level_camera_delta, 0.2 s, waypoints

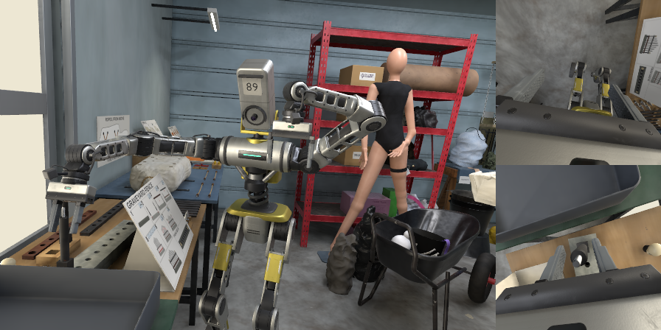R -474 346 792, -2 91 -42, -100 0 4, 46. L 136 143 931, 0 100 0, -95 0 30, 110. Base. Camera 541, 1 17 99, 100 -7 0

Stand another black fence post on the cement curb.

R499471515500500500500 L500500500
